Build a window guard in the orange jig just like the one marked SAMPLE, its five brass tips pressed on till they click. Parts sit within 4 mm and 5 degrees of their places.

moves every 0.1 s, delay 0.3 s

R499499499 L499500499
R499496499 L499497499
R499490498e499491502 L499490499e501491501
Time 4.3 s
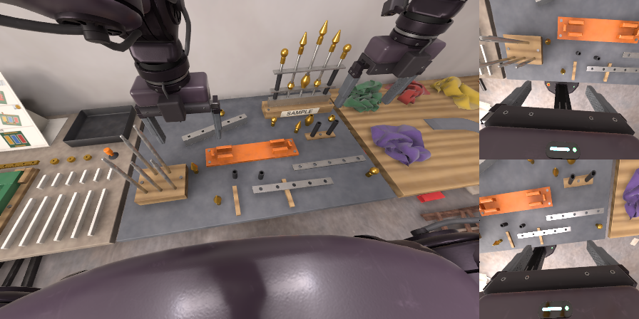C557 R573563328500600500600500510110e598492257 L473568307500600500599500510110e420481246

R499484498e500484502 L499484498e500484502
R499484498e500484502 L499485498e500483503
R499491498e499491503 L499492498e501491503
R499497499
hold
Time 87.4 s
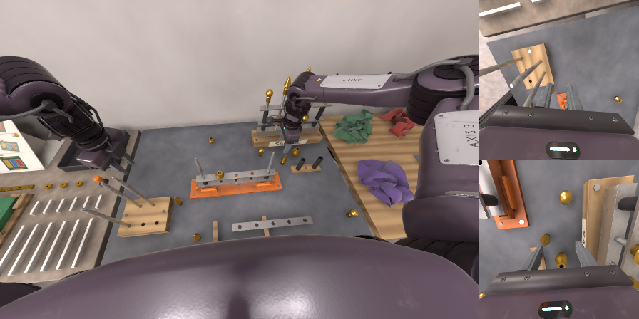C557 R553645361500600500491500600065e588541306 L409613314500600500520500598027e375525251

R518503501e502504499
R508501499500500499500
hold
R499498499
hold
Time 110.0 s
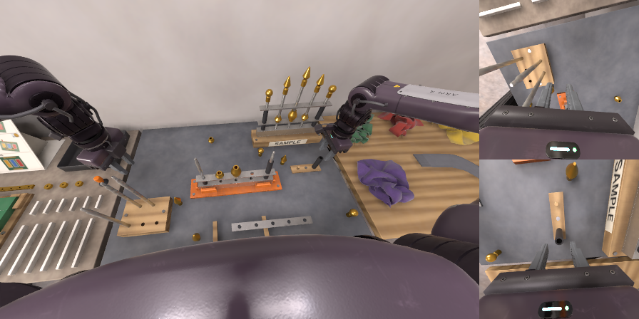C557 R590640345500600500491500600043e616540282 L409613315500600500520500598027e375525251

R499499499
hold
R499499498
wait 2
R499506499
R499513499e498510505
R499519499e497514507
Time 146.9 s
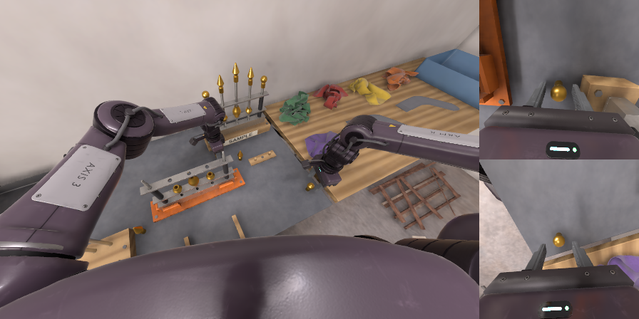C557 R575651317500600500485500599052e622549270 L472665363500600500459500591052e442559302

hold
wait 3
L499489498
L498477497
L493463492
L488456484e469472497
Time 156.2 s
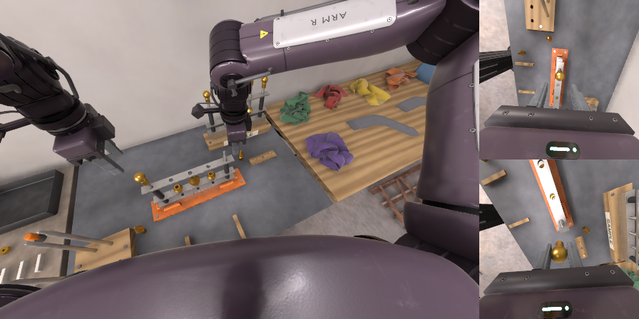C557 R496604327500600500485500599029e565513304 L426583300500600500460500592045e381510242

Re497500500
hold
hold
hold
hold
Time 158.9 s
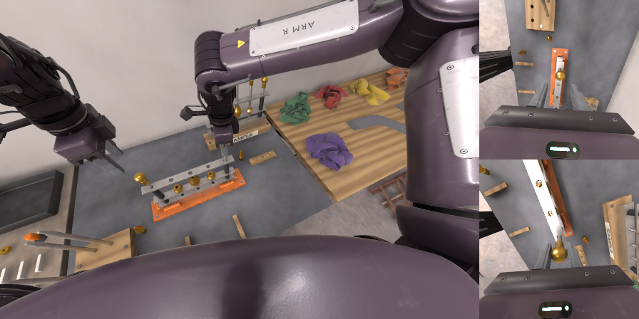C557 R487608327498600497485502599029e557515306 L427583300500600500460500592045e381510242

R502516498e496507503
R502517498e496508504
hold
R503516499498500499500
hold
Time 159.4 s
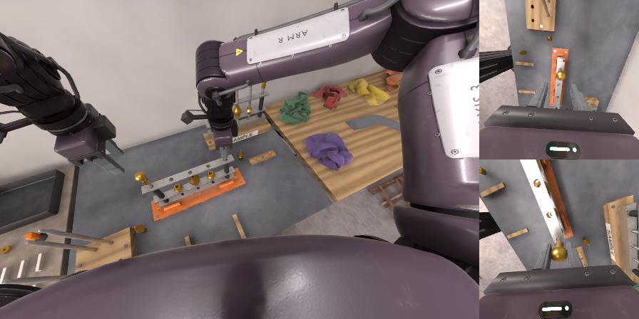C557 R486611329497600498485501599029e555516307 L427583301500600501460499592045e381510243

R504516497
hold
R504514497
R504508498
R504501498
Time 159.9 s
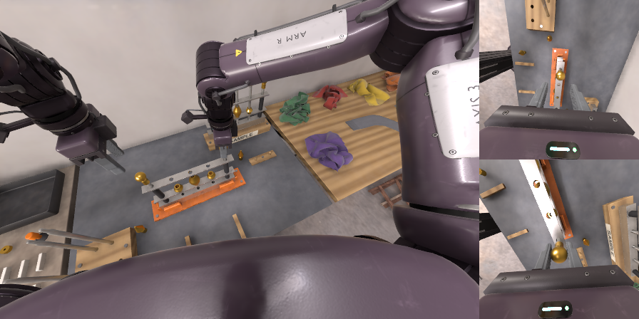C557 R486612329497600498485502599029e555517308 L427584301500600500460500592045e381510243

R503493497
R502486497
R502480497
R502483497
R502490497
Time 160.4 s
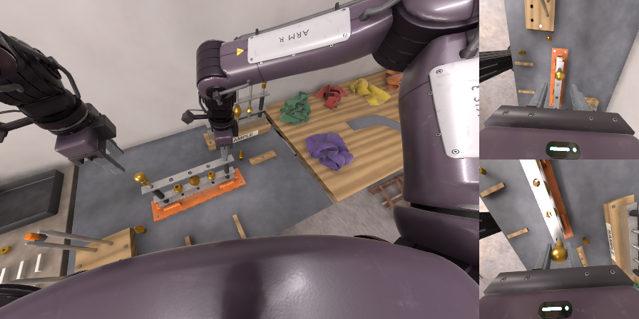C557 R487611328498600497485502599029e556516306 L427584301500600500460500592045e381510242

hold
hold
hold
hold
hold
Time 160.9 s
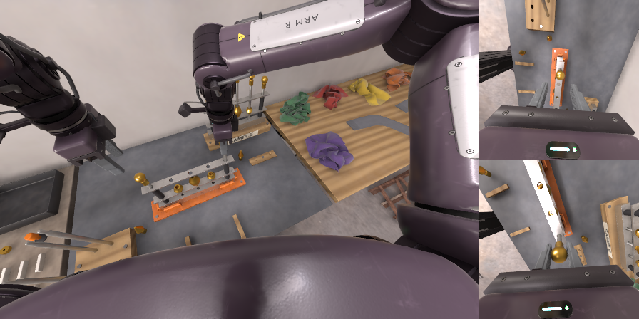C557 R487605328498600498485501599029e557513305 L427583300500600500460500592045e381510242

R502505497
R502511498
R501514498
R501514498499500500516
R501508498
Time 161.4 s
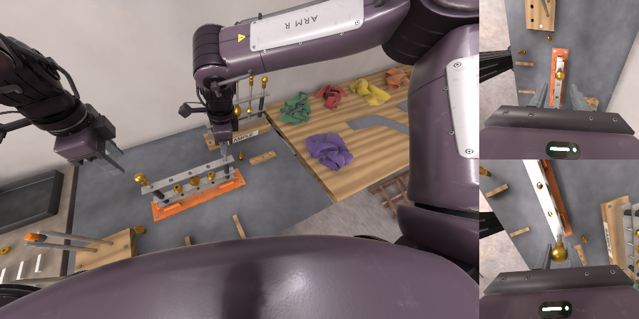C557 R487606328498600498485502599029e557514305 L427583300500600500460500592045e381510242

hold
hold
hold
hold
R502498499e497497498 L502499501
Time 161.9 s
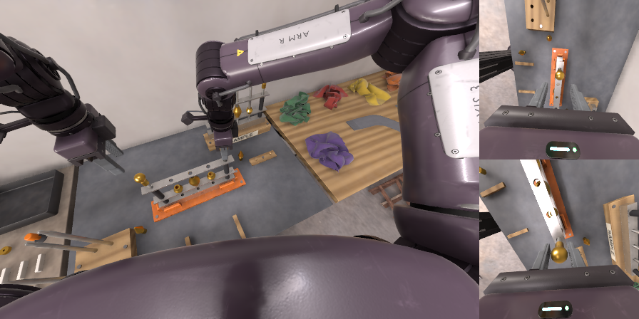C557 R487612327498600498485502599035e556517306 L427584300500600500460500592045e381510242

R502489499 L503499507
R502479499 L505499515
R506468499 L507499527
R513463499 L509500537
R530471498500500499500 L511500542
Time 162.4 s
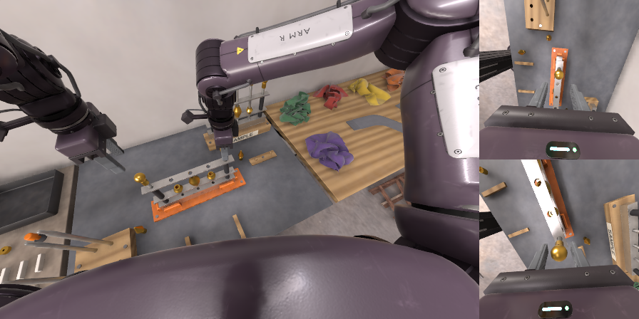C557 R487610327498600497485502599045e556515306 L427583302500600500460500592045e382509243

R546484497501500499500e537489487 L511499545e528489535
R554491496e544493485 L512498546e530491535
R555493496501500499500 L512498544e530495534
R552496496 L510499541
R545500496501500499500 L507500538
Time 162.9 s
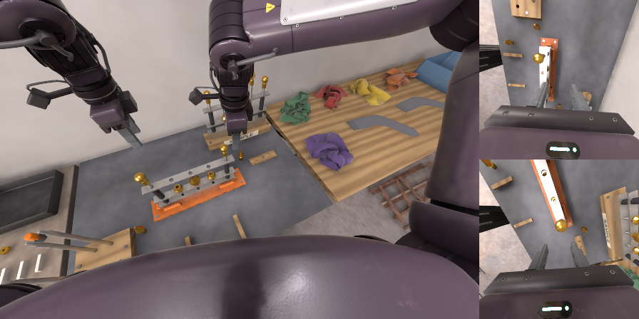C557 R499595327499600498485502599045e569507299 L432583322500600500460500592045e394503258

R528509497 L505500529
R512515498 L503499518
R503511498500500499500 L501499508
hold
L499499498
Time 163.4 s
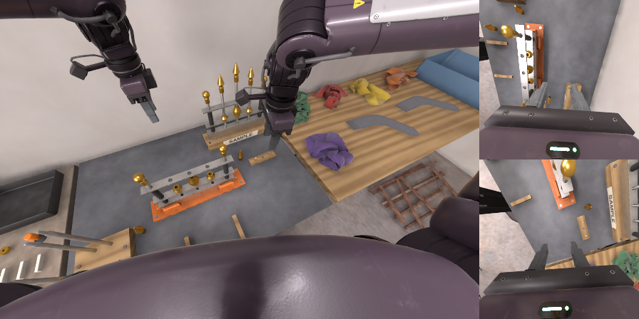C557 R522594325499600500485500599045e588508291 L436583343500600500460500592045e407502274

hold
hold
hold
hold
R500500500
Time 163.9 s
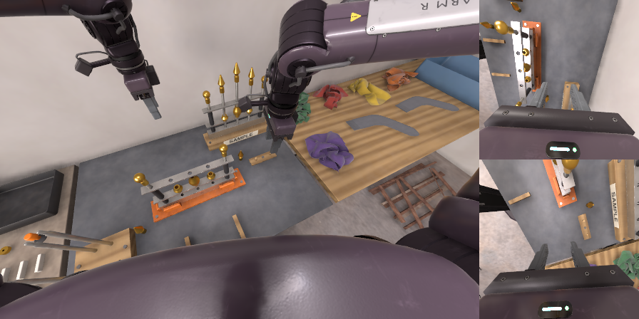C557 R524598325500600500485500599045e589510292 L437583346500600500460500592045e409502275

hold
hold
R500499498
hold
R500497499 L500497499
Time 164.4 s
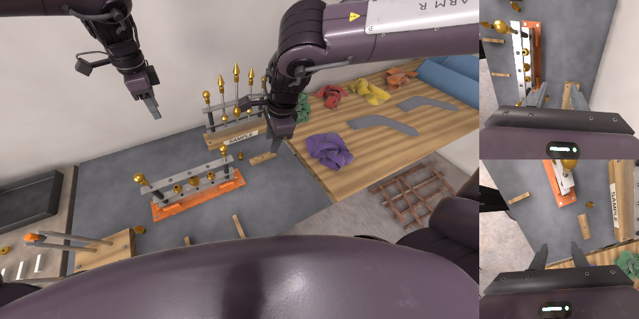C557 R524598325500600500485500599045e589510292 L437583346500600500460500592045e409502275

R500491499e497490501 L500491499e504492503
R500482499e497481501 L500482498e503483503
R500476498e498478501 L500476498e503479503
R500475498e498478500 L500475498e504479503
R500476499e498479501 L501476498e504480503
R500480499e498481502 L501481499e503482504
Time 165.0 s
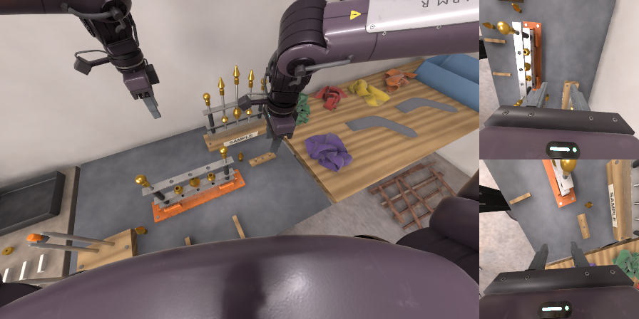C557 R524597325500600500485500599045e589508291 L436583346500600500460500592045e410501275

R500488499e498485504 L500488499e501486505
Le501494504
hold
hold
hold
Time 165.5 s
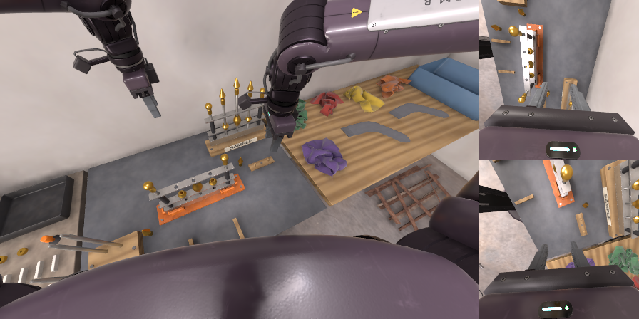C557 R524597325500600500485500599045e588509292 L436583347500600500460500592045e410502275

R501499498
B500499502
B499496511
B498492524
B498487537
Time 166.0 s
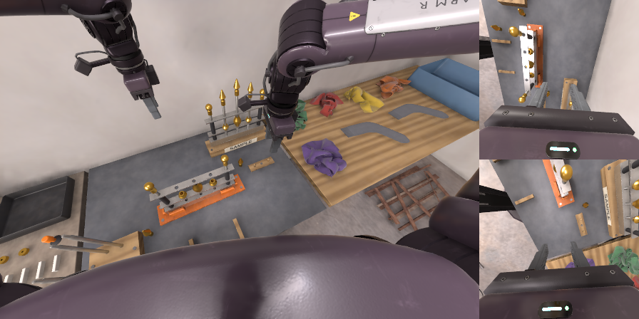C557 R524598325500600500485500599045e589509292 L436583346500600500460500592045e409502275

B497483548
B496480558
B496477565
B496475570
B496474573
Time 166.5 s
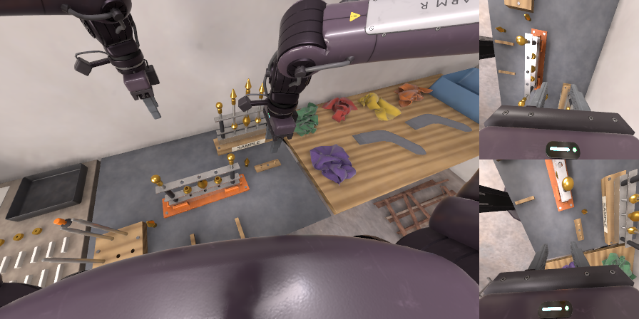C557 R524598325500600500485500599045e589509291 L437583346500600500460500592045e410502275

B496474574
B497475572
B497477567
B497479561
B497482552
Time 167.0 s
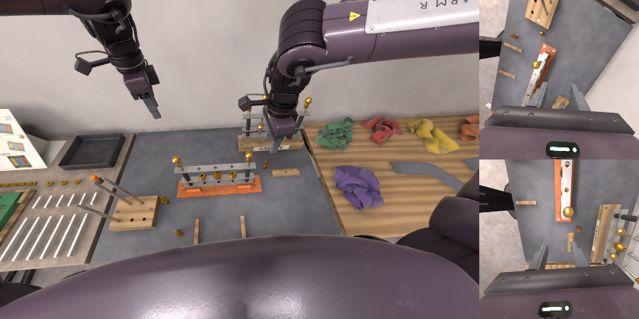C557 R524598325500600500485500599045e589509292 L436583346500600500460500592045e409502275

B497486541
B498490529
B499495516
hold
hold
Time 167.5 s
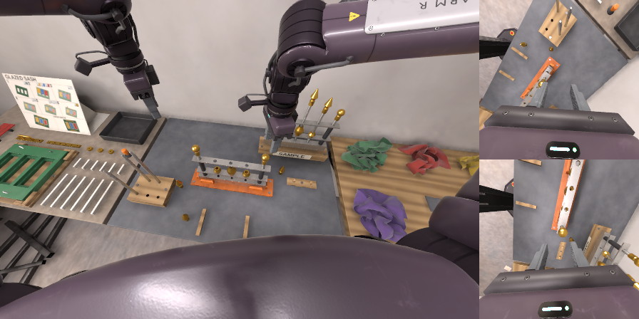C557 R524598325500600500485500599045e588509292 L436583346500600500460500592045e409502275

hold
hold
hold
R508506495500504500500 L493504496500501500489
R517515493500508500500 L483511494
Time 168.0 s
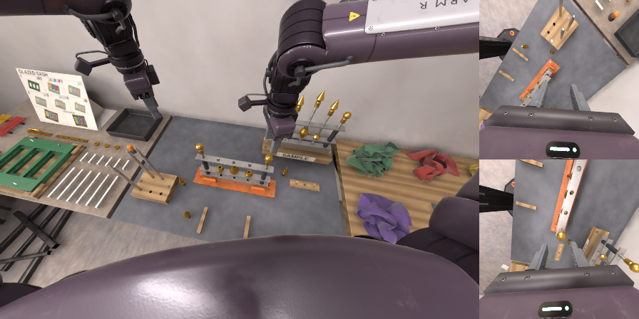C557 R524598325500600500485500599045e589509292 L437583346500600500460500592045e410502275

R526525490500512500500 L472518491500502500500
R533531487500516500500 L464523489500503500500
R537534485500519500500 L460526488500503500500
R538535484500519500500e529523487 L458527488500503500500e474521493
R538535485500518500500e526522485 L457527488500503500500e474523493
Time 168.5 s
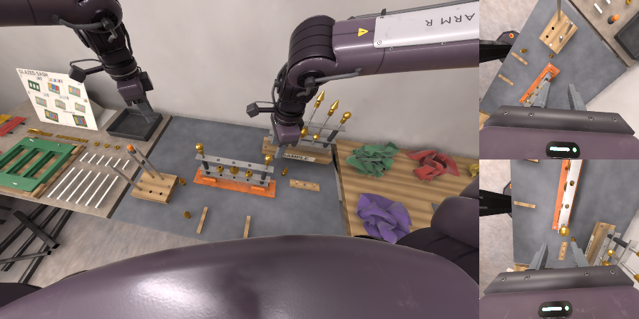C557 R531604323500600500496500600045e595513291 L429588345500600500462500592034e404504273

R535532486500517499500 L458528488500503500500e476524493
R527525489500514499500 L462529489e478526494
R518517492501509500500e513517491 L467529490500502501500e483525496
R509508496501505500500e507512496 L479526494e491519500
R503502498 L492520497e495515503
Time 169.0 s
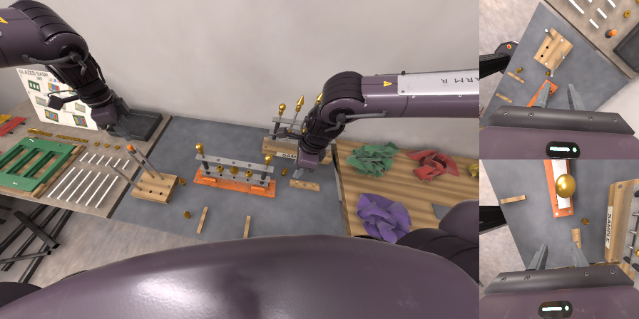C557 R551624315500600500531500595045e611527282 L406603339500600500467500594034e389515268

L499510498
hold
L501499499
hold
hold
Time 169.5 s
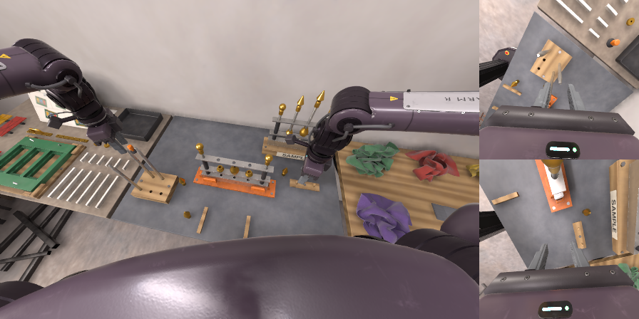C557 R556628314500600501540500592045e616531279 L397615337500600500469500595034e383524266

hold
L500510500500501499500
L499520500
L499527500e497519507
L499529499501500500466e496523507
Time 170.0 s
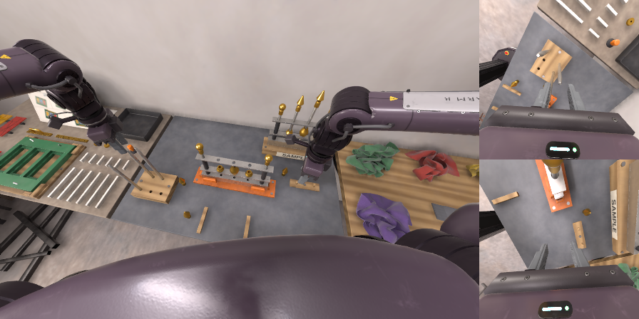C557 R556628314500600500539500592045e615531279 L397615337499600500469500595034e383524266

L500526498e498519506
L501517499e501513507
L500508498e502507506
Le501503503
L501499499
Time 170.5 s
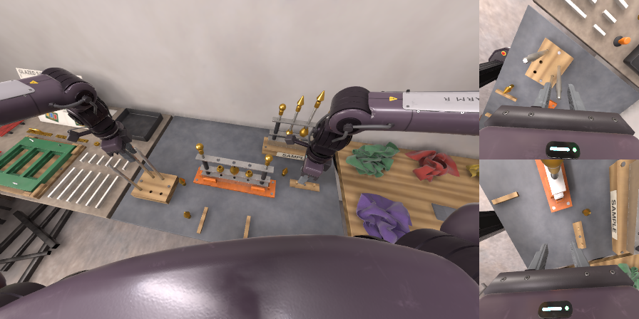C557 R556628314500600500539500592045e615531279 L396629337500600500470500595034e382533269

hold
hold
hold
hold
L500489499
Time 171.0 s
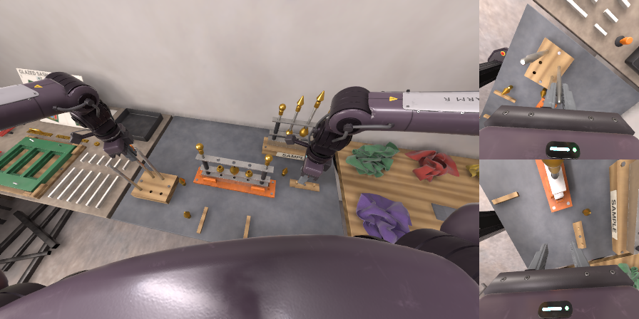C557 R556628314500600501539500592045e615531279 L396632337500600500470500595011e381535269

L500478499
L501466498
L502456499
L506450501
L512450504e513475505
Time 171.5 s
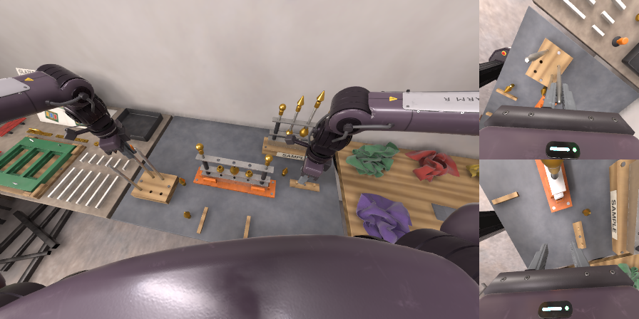C557 R556628313500600500539500592045e615531279 L396626337500600500470500595011e381533268

L521455510e521471512
L529460515e527472518
L537471519e532477523
L543480522500499500500e534483526
L545487523e538486527
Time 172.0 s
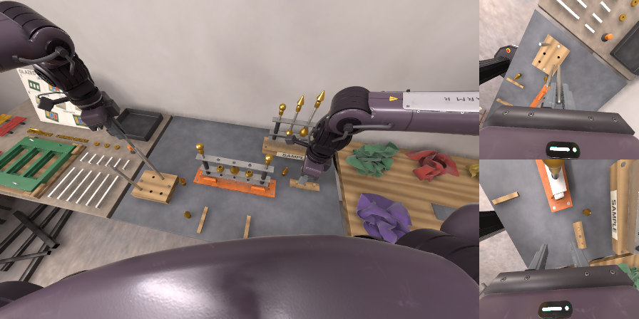C557 R556628314500600500539500592045e616531279 L403601341501600500470500595011e386521268

L545491523e539491527
L545492522e539497527
L546492521
L548492518e543499521
L548492513e544497516
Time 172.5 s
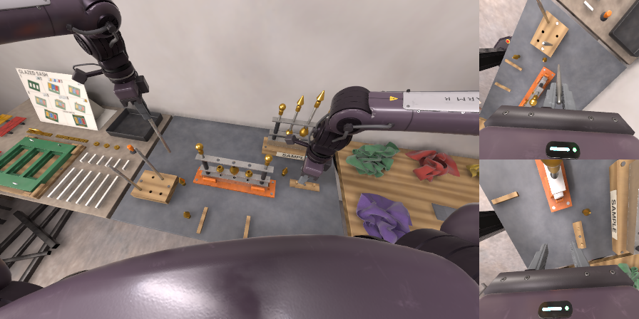C557 R556628313500600500539500592045e615531279 L426592353500600500469500595011e404512280

L549491506e539497512
L550490499
L550491492e531495504
L548492486e527493501
L546492480e521494499
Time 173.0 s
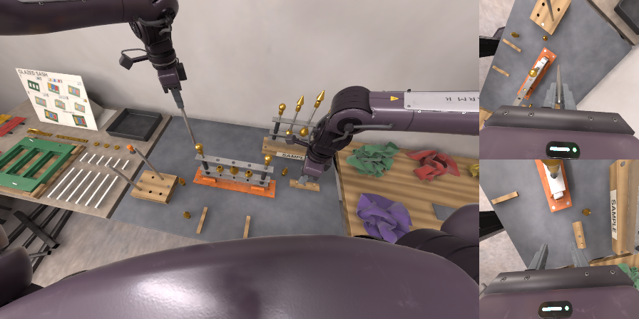C557 R556628313500600500539500592045e615531278 L453588361500600500469500595011e425510288

L545492475e519491495
L542492472500500500500e517491494
L541492469e515494497
L541492469e517493495
L541493470e520491493
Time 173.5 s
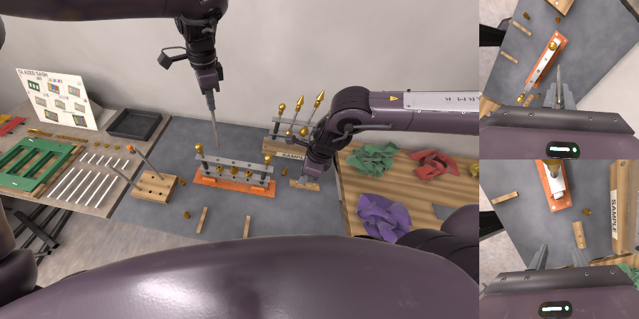C557 R555628313500600500539500592045e615531279 L480584352500600500469500595011e436505287

L540493471
L536493473
L527495478
L518496485
L508497492
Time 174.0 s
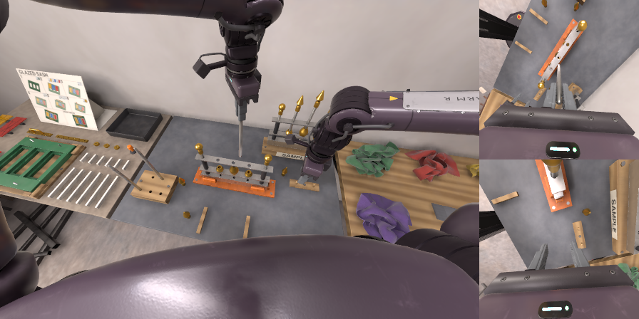C557 R555628313500600500539500592045e614531279 L503580336500600500469500595011e445500284

hold
hold
hold
hold
hold
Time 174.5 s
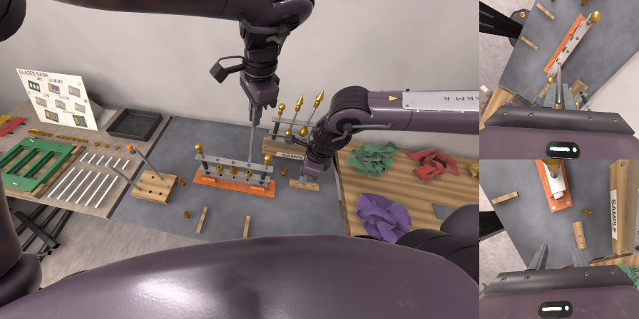C557 R555628314500600500539500592045e614531279 L510579331500600500469500595011e449500283

L498499498
hold
hold
hold
hold
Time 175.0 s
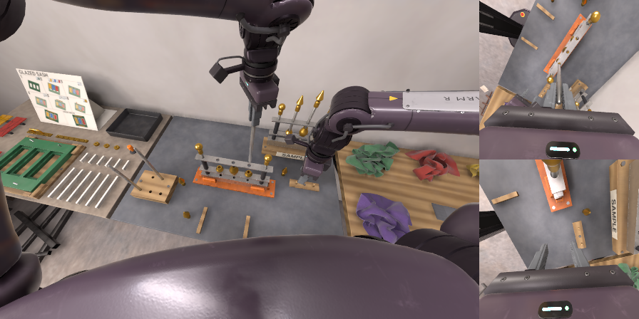C557 R555628314500600500539500592045e614531279 L510579331500600500469500595011e449500283

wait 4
L498507498
L498515498
L498516498
L498514498
L498513498
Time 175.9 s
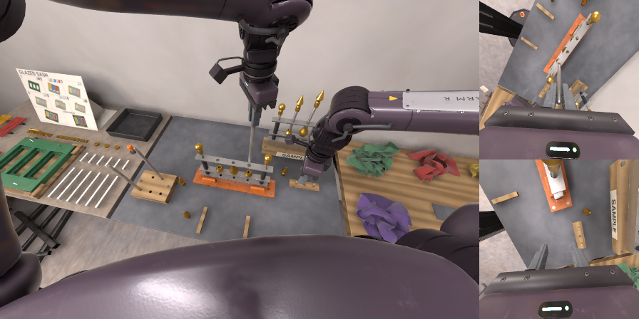C557 R555628314500600500539500592045e614531279 L510580331500600500469500595011e448501284

L498514498
L498516498
L498519498
L498520499
L498519499
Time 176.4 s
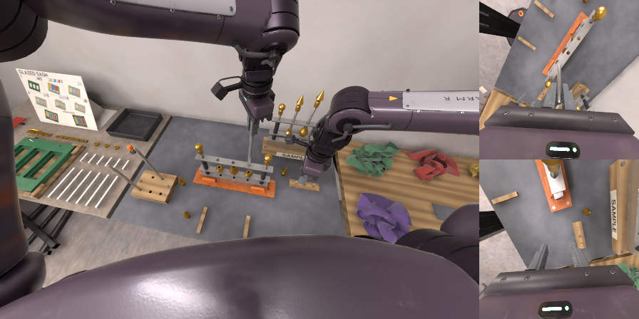C557 R555628313500600500539500592045e614531279 L509590331500600500469500595011e447504287

L499518498
L499515498
L499508498
hold
hold
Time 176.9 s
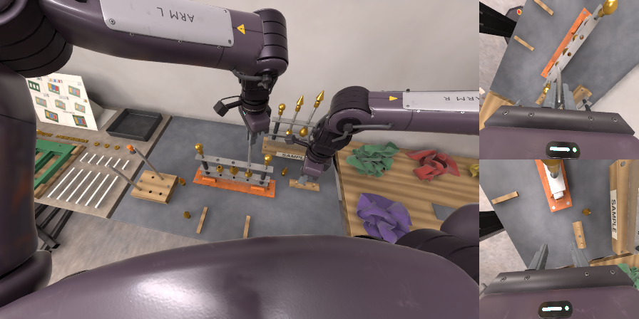C557 R555628313500600500539500592045e614531279 L509601331500600500469500595011e446510291

hold
hold
L499506499
L499514499
L499519498
L498520498
